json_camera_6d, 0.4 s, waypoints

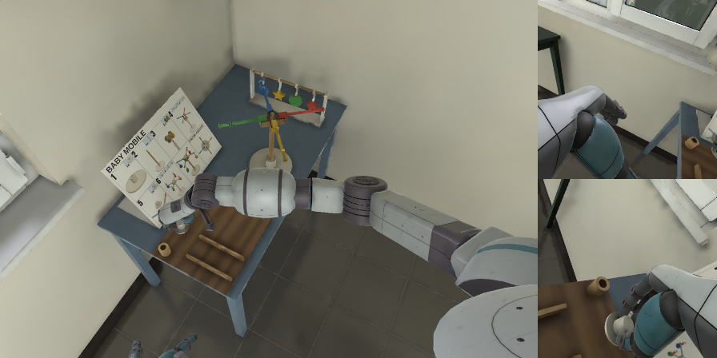R -300 147 1296, -4 36 93, -99 10 -9, 18, tips 21 38 153, 34 78 155, 9 75 153. L -261 412 954, 4 -19 98, 98 -20 -8, 119, tips 21 14 152, 30 -130 154, 6 -130 154. Base. Camera 1251, 2 -55 -84
{"right": {"position": [-0.300, 0.147, 1.296], "rotation": [0.128, 0.927, -0.353, -0.991, 0.105, -0.086], "gripper": 0.018, "thumb": [0.021, 0.038, 0.153], "index": [0.034, 0.078, 0.155], "middle": [0.009, 0.075, 0.153]}, "left": {"position": [-0.261, 0.412, 0.954], "rotation": [-0.208, -0.963, -0.174, 0.977, -0.197, -0.078], "gripper": 0.119, "thumb": [0.021, 0.014, 0.152], "index": [0.030, -0.130, 0.154], "middle": [0.006, -0.130, 0.154]}, "base": [0.000, 0.000, 0.000]}

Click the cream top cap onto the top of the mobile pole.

{"right": {"position": [-0.244, 0.067, 1.264], "rotation": [0.085, 0.928, -0.362, -0.996, 0.068, -0.061], "gripper": 0.003, "thumb": [0.024, 0.054, 0.148], "index": [0.032, 0.066, 0.152], "middle": [0.009, 0.071, 0.152]}, "left": {"position": [-0.260, 0.412, 0.955], "rotation": [-0.208, -0.963, -0.172, 0.977, -0.197, -0.077], "gripper": 0.119, "thumb": [0.021, 0.013, 0.152], "index": [0.030, -0.130, 0.154], "middle": [0.006, -0.130, 0.154]}, "base": [0.000, 0.000, 0.000]}
